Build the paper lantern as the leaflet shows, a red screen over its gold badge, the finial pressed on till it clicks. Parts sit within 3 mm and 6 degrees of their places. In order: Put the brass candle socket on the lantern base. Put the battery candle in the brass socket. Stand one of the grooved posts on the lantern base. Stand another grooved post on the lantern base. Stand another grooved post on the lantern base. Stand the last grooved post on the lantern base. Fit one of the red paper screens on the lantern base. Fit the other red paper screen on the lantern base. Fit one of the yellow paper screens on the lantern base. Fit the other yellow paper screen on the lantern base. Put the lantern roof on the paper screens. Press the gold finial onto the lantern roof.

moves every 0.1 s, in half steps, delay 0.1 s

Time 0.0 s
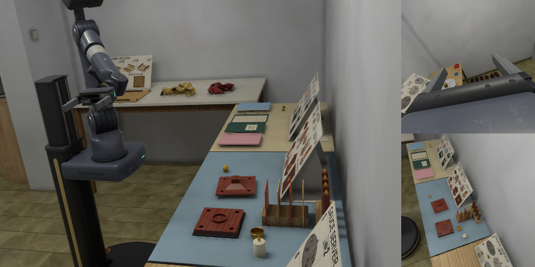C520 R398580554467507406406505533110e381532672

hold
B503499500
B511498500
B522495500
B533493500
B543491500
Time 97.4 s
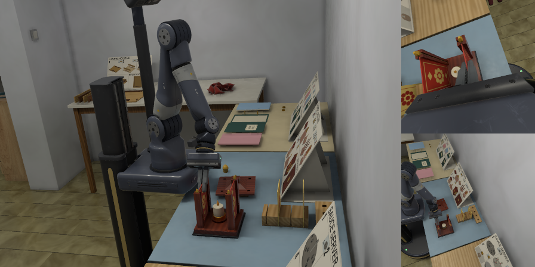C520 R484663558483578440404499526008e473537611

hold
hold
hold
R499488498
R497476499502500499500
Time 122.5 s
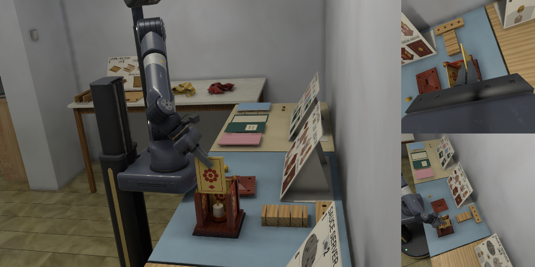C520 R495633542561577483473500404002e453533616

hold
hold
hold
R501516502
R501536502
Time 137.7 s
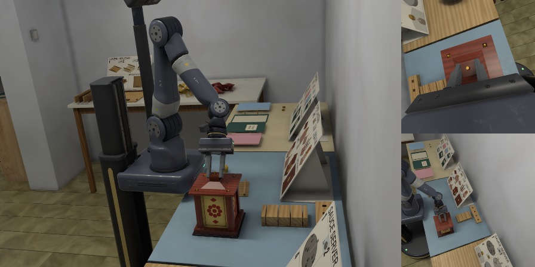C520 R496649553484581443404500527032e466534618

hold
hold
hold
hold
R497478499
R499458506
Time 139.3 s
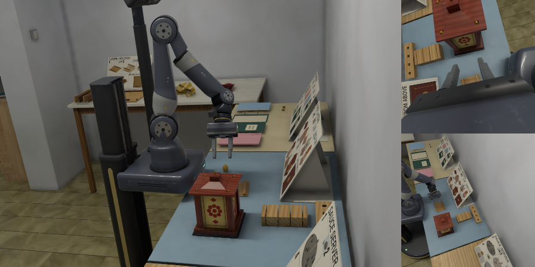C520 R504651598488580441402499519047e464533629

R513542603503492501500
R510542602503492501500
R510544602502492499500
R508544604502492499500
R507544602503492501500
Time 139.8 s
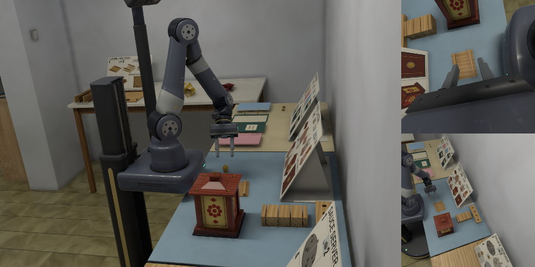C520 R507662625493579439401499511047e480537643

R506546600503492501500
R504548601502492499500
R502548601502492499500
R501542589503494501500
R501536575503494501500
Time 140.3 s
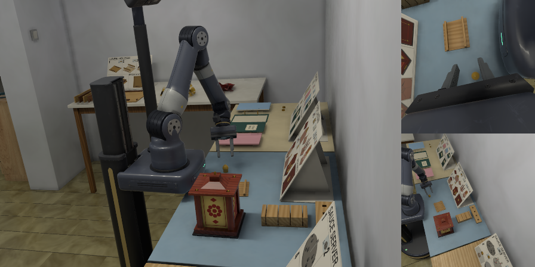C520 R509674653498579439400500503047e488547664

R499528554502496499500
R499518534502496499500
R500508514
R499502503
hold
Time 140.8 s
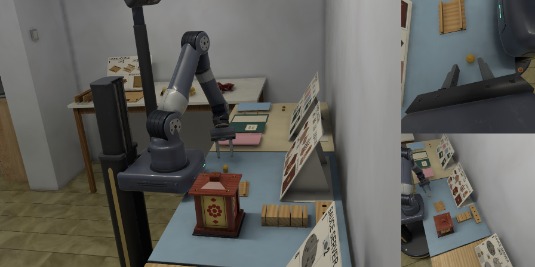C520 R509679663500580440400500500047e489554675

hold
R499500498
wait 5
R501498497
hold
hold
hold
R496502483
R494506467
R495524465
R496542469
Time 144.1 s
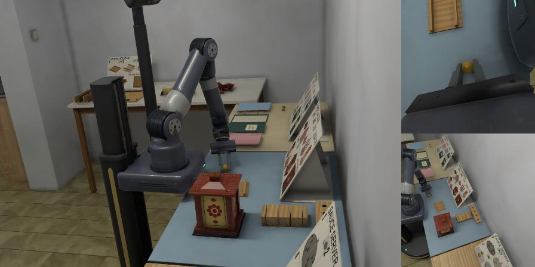C520 R508692656501580440400500499025e497562679

R519448458500512500500
R523440435500514500500
R514440418498510501500
R504442410
R495444409
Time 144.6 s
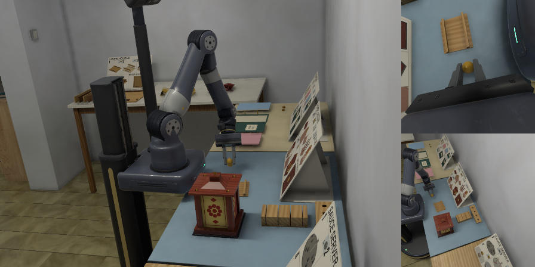C520 R512678643494580440400499509025e496551663

R491444406498498501500
R491446406
R490448405
R487448404
R486450405499502498500
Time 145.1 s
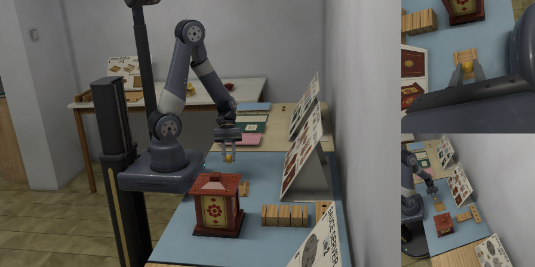C520 R510664618493580440400498509025e484539641

R486450405
R485450404497498499500
R482452403494498499500
R482454403
R481454402
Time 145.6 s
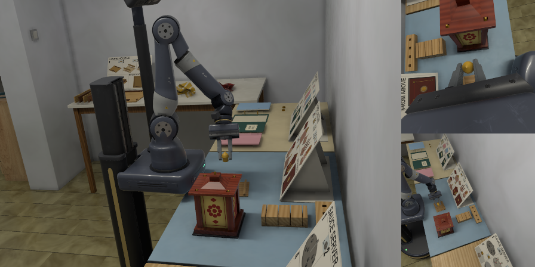C520 R506651592494580440400499509025e464533629

R478456401496498498500
R476464402
R476470402497498499500
R476480409498496501500
R480492422
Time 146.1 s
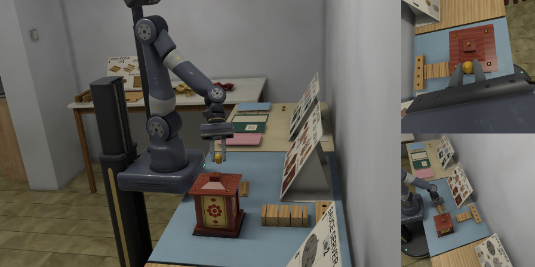C520 R500641569495579439400500509025e452532629

R485500443500498500500
R492502464500498500500
R496502483
hold
hold
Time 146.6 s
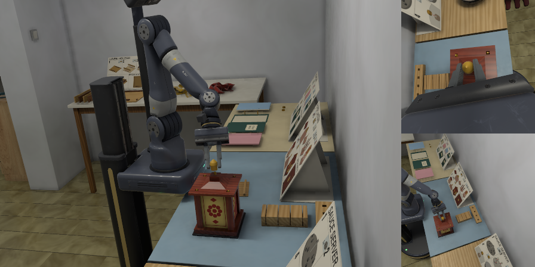C520 R496640553496580440400500506025e455532627

hold
hold
hold
R501502502
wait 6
R500500500
R499504503
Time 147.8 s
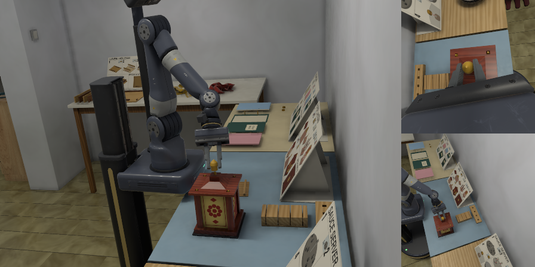C520 R496640553496580439400500506025e455532627

R499506503
R500508500
R499510498
R500510500
R500510500
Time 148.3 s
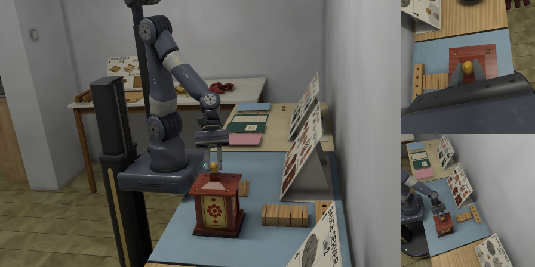C520 R496642553496580439400500506025e456532626

R500510500
R500510500
R500508500
R499508498
R500500500
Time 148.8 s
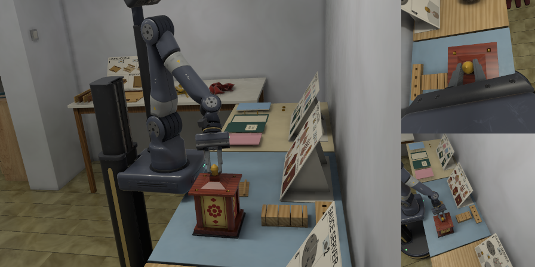C520 R496645553496579439400500506025e458532624

hold
R499498498
hold
hold
hold
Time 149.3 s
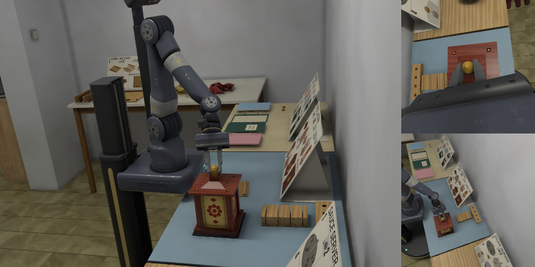C520 R496645553496580440400500506025e458532624

R500500500500500500515
hold
hold
hold
hold
hold
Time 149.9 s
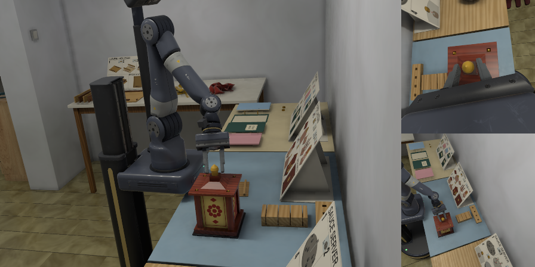C520 R496645553496580439400500506040e458532624

R497484499500500500520
R498464501
R501442509498500501500
R503428522496502501500
R502424542
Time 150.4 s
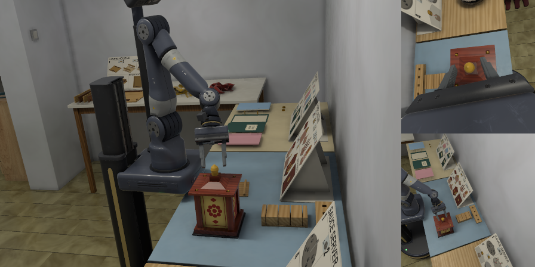C520 R496637554496579439400500506060e452532629

R504430558496502501500
R504440558496500501500
R502450549
R499466534500498500500
R499480520
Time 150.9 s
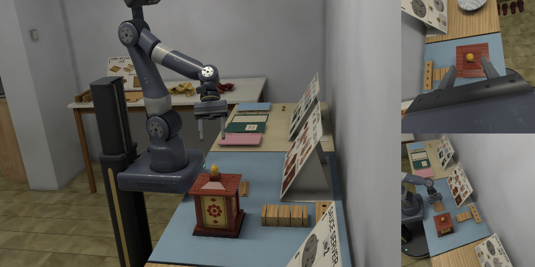C520 R497619568496577436400500507060e433535639

R498490508
hold
hold
hold
hold
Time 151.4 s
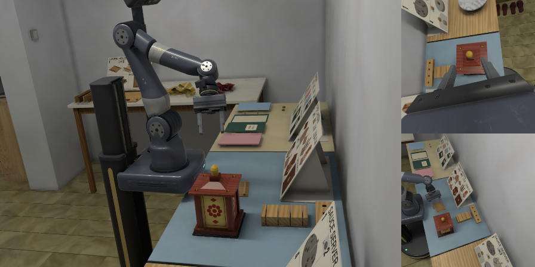C520 R497617571496577436400500506060e430535639

hold
hold
hold
hold
hold
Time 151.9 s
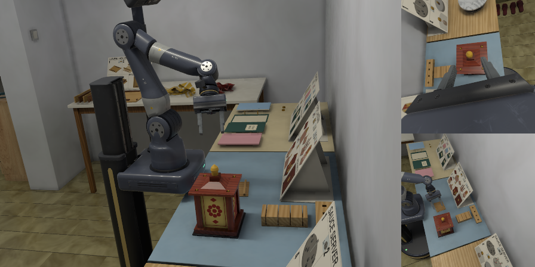C520 R497617571496577436400500506060e430535639

done
